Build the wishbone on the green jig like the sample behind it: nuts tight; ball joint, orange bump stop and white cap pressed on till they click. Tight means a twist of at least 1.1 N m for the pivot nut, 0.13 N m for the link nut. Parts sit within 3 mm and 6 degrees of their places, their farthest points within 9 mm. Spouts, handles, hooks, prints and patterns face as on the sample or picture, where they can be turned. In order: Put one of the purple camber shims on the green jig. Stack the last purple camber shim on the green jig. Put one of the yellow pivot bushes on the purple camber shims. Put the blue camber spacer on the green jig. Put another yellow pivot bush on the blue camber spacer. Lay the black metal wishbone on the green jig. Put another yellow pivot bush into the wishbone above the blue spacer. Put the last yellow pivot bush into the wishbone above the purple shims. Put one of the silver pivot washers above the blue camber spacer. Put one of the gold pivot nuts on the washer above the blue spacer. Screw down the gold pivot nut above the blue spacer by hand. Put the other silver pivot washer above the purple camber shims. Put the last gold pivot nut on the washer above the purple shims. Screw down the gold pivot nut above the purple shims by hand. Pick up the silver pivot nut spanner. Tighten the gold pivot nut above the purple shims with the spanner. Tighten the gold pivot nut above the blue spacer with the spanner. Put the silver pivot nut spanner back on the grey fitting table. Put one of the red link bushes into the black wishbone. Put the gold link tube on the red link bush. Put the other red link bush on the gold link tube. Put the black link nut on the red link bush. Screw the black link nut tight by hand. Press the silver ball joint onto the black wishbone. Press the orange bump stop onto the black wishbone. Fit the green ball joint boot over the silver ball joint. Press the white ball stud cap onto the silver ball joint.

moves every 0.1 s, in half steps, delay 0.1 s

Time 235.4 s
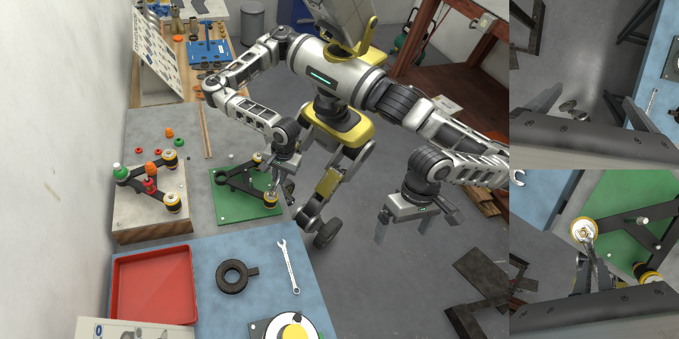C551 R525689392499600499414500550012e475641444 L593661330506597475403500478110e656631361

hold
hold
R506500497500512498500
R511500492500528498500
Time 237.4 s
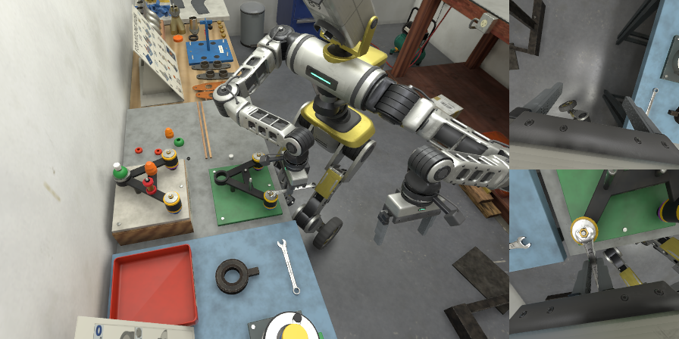C551 R532689383499600500478500598012e484643436 L592661330506597475403500478110e656631361

hold
R501500492500512498500
R502500486500526498500
R502500484500532500500
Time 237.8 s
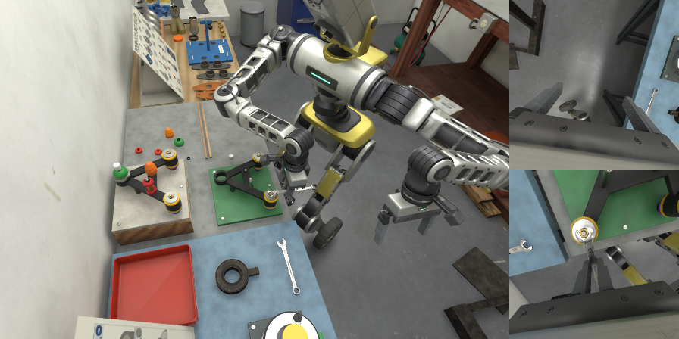C551 R532689382500600500488500599012e485643436 L593661330506597475403500478110e656631361

R501500482500532500500
R501500482500532500500
R500500484498530500500
R499500490498518500500
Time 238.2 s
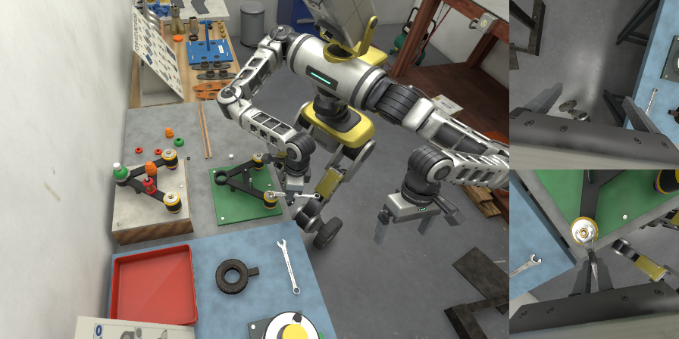C551 R532689378500600500513500599012e487643434 L592661330506597475403500478110e656631361

R499500496
hold
hold
R499500494500508500500
R499500490500516500500
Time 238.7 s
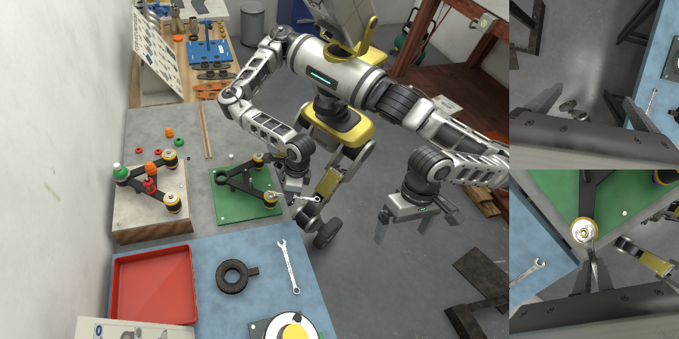C551 R532689378500600500516500599012e488643433 L592661330506597475403500478110e656631361

R498500488500518500500
R499498490498516500500
R499498492498510500500
hold
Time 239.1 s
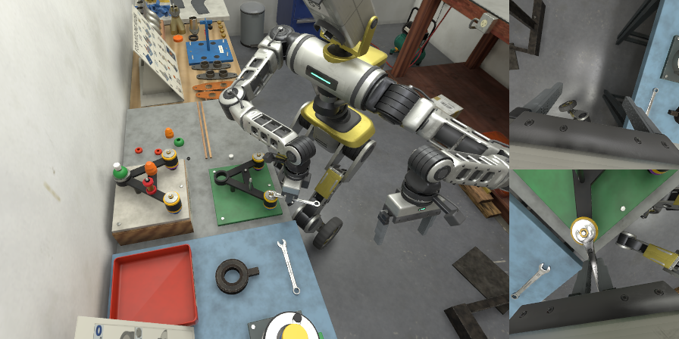C551 R532689376500600500530500596012e489643433 L592661330506597475403500478110e656631361

R500500498
hold
hold
R500500502500492500500
R503500504500486500500
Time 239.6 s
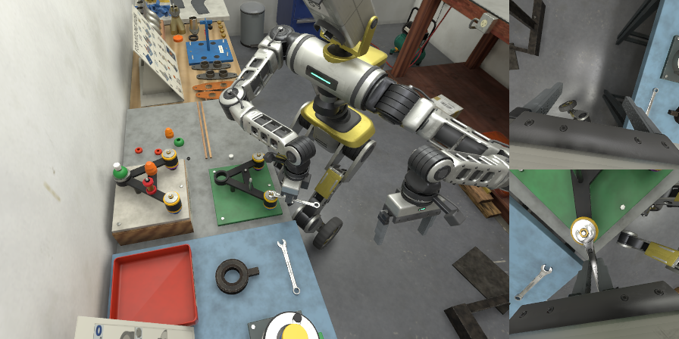C551 R532689376500600500529500596012e489643433 L593661330506597475403500478110e656631361

R507500503
R514498502
R524498500
R526498500
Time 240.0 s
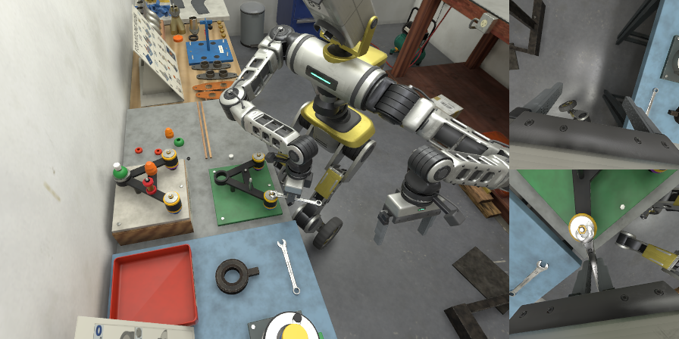C551 R535688377500600500525500597012e490643432 L592661330506597475403500478110e656631361

R516484500
R504468501500496500500e497474494
R497470508500484500500e486466500
R492482515500470500500
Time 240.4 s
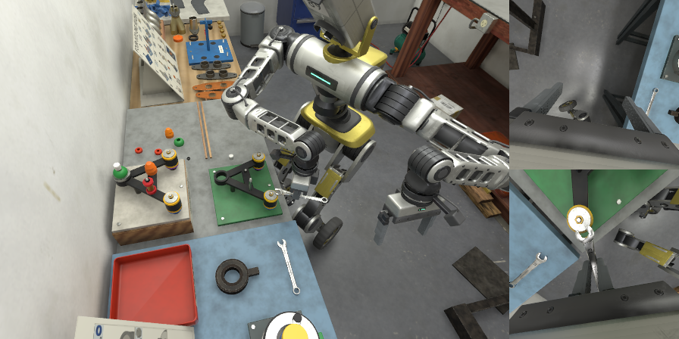C551 R537684377499600500520500598012e490638431 L593661330506597475403500478110e656631361

R489490522500464500500
R489496522500464500500
R489498522500464500500
R489498524500464500500
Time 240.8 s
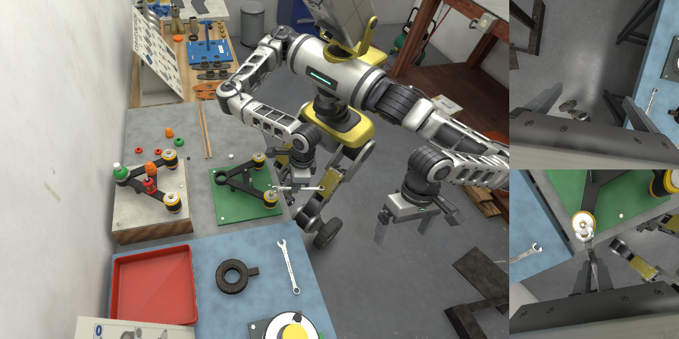C551 R534682382499600500492500600012e485637434 L592661330506597475403500478110e656631361

R489500524500464500500
R489502522502464500500
R489502522502464500500
R489502524500464500500
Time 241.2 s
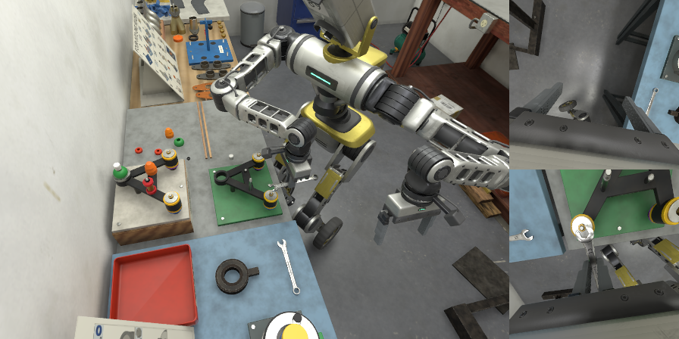C551 R532682387500600500465500594012e481637437 L593661330506597475403500478110e656631361

R489504524500464500500
R489506522500464500500
R491506522500464500500
R493508521500464500500
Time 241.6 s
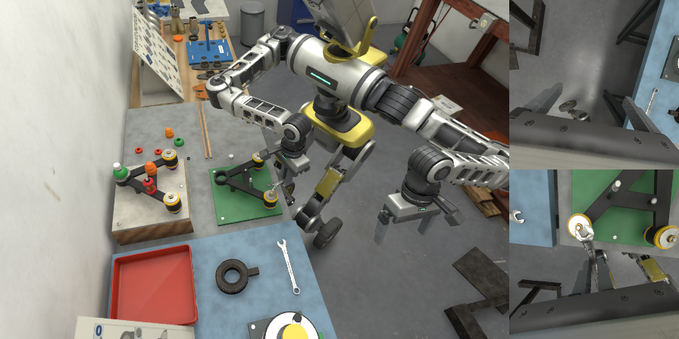C551 R530684392500600500440500580012e477637440 L592661330506597475403500478110e656631361

R492514517500464500500
R494516511500466500500
R497510507500480500500
hold
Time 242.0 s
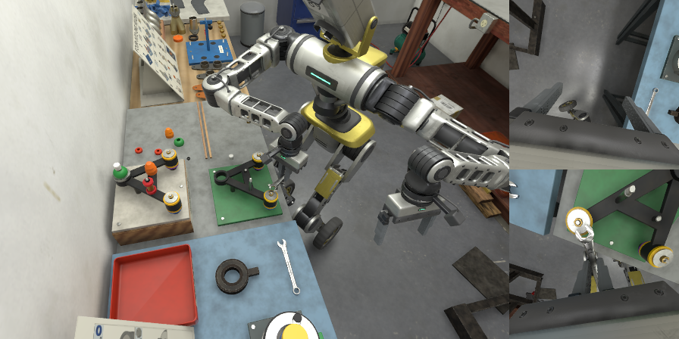C551 R529686395500600499424500565012e475638443 L592661330506597475403500478110e656631361

R500500500
hold
R500502500500500500500
R500506498
R499512496
R497510494
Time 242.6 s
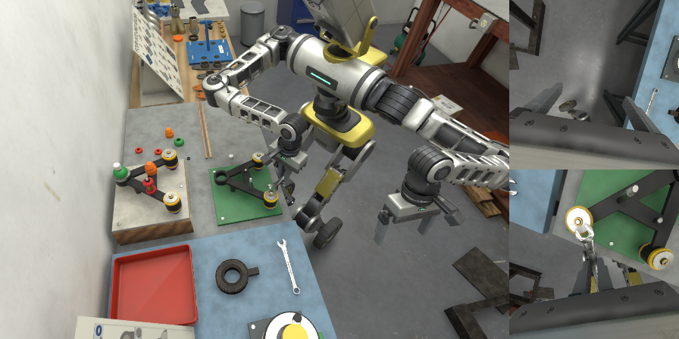C551 R529687395500600499424500565012e475639443 L593661330506597475403500478110e656631361

R495504491
R496500486500502500500
R496500486500504500500
R498500486500508500500
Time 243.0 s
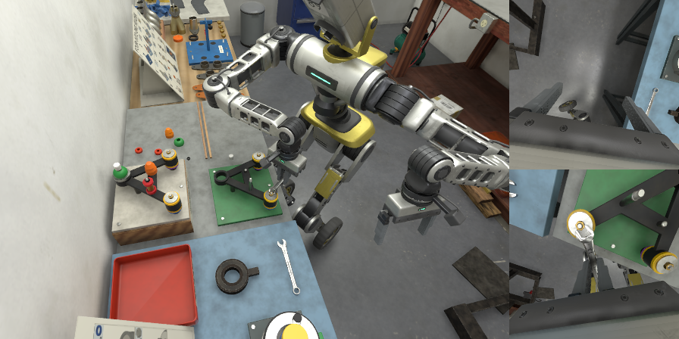C551 R528689392500600500424500565012e476639442 L593661330506597475403500478110e656631361

R501500490500512500500
hold
hold
R500498500
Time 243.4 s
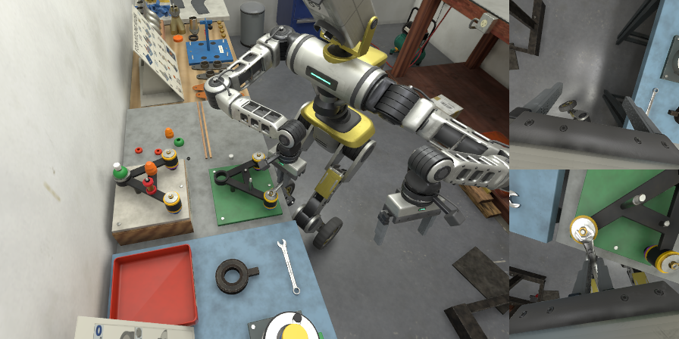C551 R528688391500600500428500569012e477639441 L592661330506597475403500478110e656631361

hold
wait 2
R503500495500512500500
R506500489500522500500
R506500487500526500500
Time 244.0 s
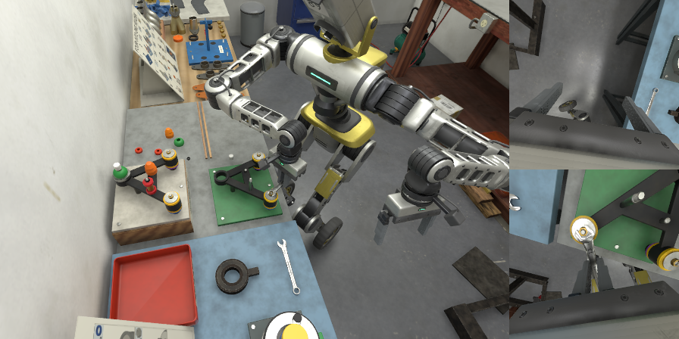C551 R529688390500600500434500575012e478639440 L593661330506597475403500478110e656631361

R506500487500526500500
R508500489500526500500
R506500489498524500500
R503500493498514500500
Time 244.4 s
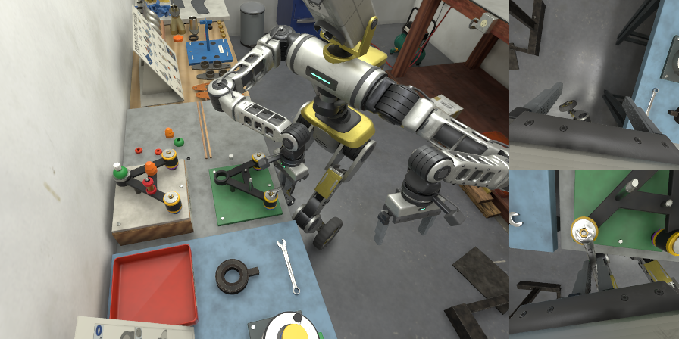C551 R530689387499600500450500586012e480640438 L593661330506597475403500478110e656631361

hold
hold
R505500491500518498500
R506500485500530498500
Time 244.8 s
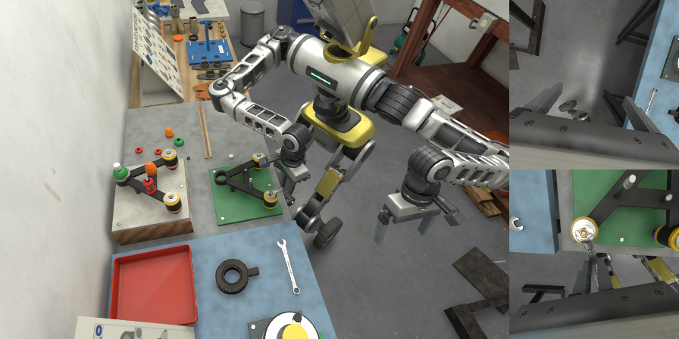C551 R531689387499600500455500589012e481640438 L592661330506597475403500478110e656631361

R504500489498522500500
hold
hold
R503500492500514500500
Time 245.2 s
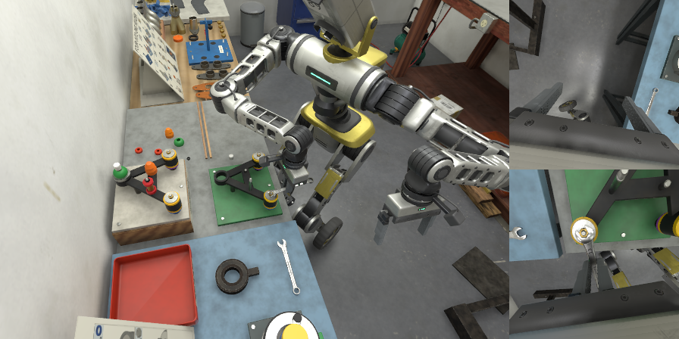C551 R531689385499600500463500593012e482640437 L592661330506597475403500478110e656631361

R504500487500522500500
R502500490500516500500
hold
R501500496498504500500
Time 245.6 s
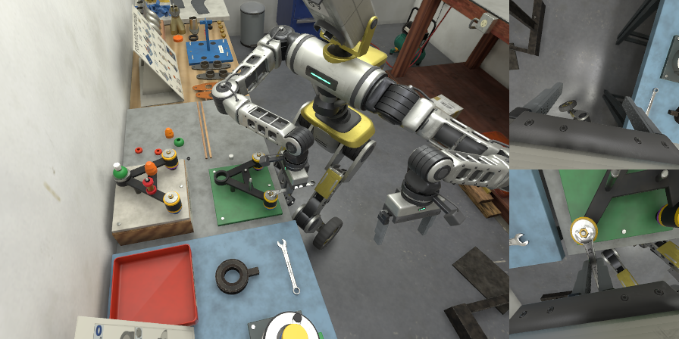C551 R532689384499600501472499596012e483640436 L592661331506597475403500478110e656631361

hold
hold
R501500492498514498500
R502500488498522498500
R502500490498518500500
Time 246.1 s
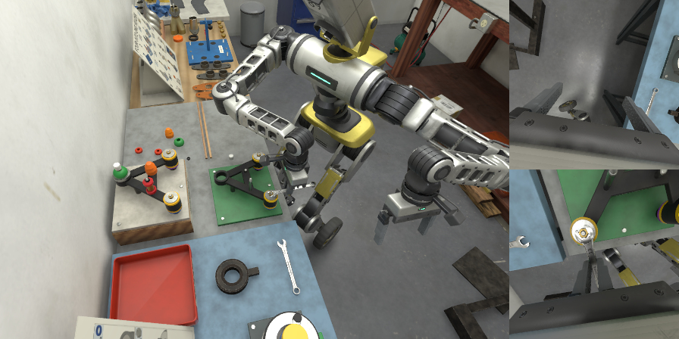C551 R532689383499600500479500598013e483640436 L593661331506597475403500478110e656631361

hold
hold
R501498490498516500500
R502498486498524500500
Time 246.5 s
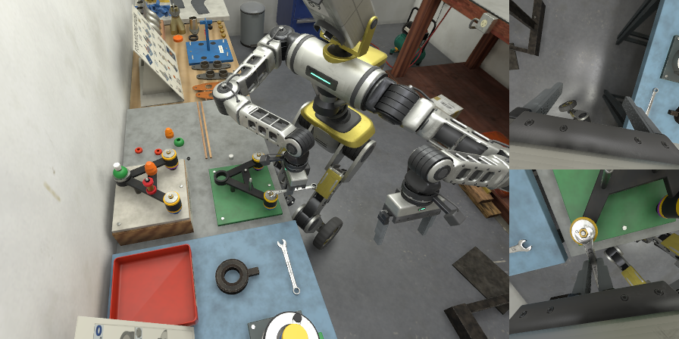C551 R532689383499600500484499599013e484640435 L592661331506597475403500478110e656631361

R502500488498518500500
hold
hold
R501498490498514500500
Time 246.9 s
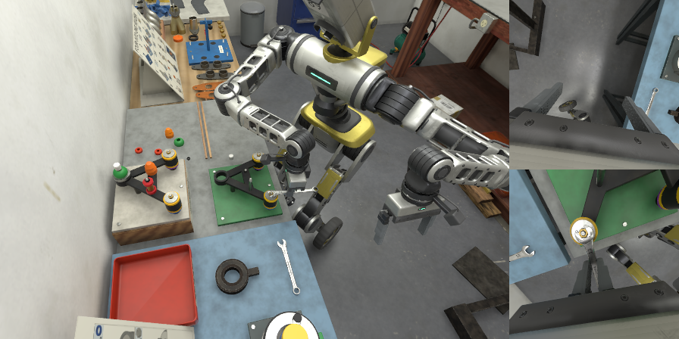C551 R532689382499600500491499600013e485640435 L592660331506597475403500478110e656631361

R500498486498524500500
R502498484498522498500
hold
hold
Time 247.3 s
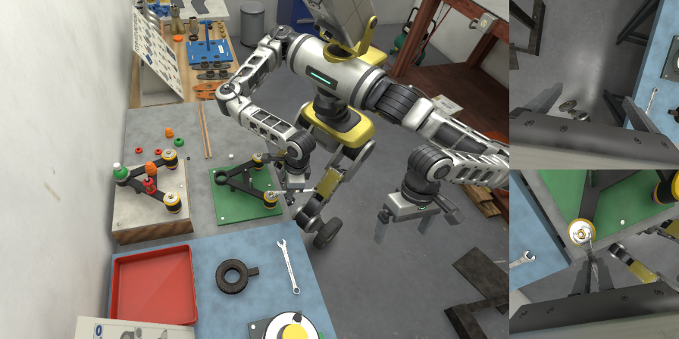C551 R532689382499600502498498600014e486640434 L592660331506597475402500478110e655631361

R501498490494498499500
R501498496494486499500
R500498502496478499500
R499500506498476498500
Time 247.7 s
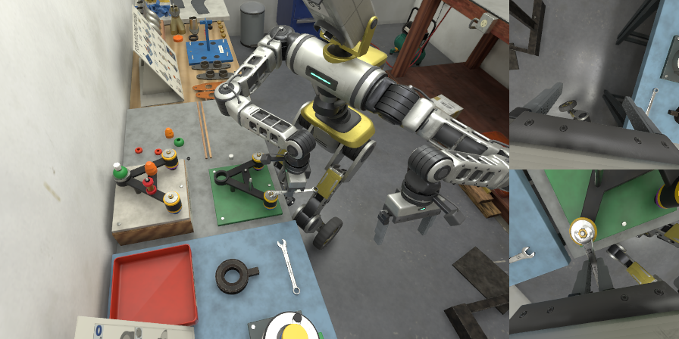C551 R532689382499600501489499599013e485640435 L593661330506597475403500478110e656631361

R503500508
R511500508500492500500
R520500511500496500500
R524496513
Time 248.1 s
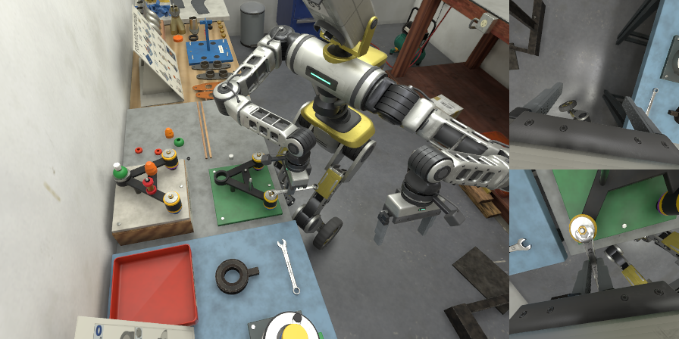C551 R534689384499600500481500598012e484640435 L593661330506597475403500478110e656631361

R517482508
R501466506500502500500
R467460525500512500500e465476521
R436462548500520500500e436470546
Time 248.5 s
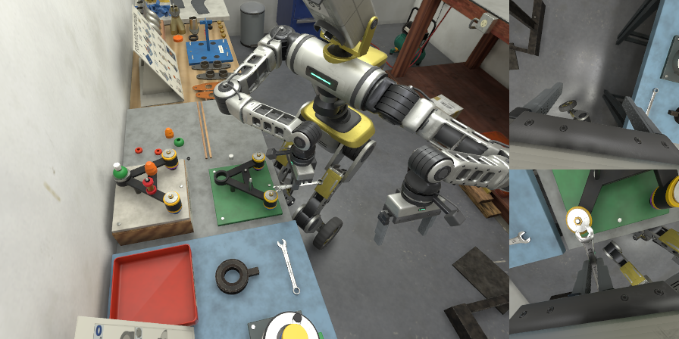C551 R534682387499600500485500599012e482637436 L593661330506597475403500478110e656631361

R418476561500526500500e427480563
R415492565502528500500e427496578
R413500567502526500500
R413502567502526500500
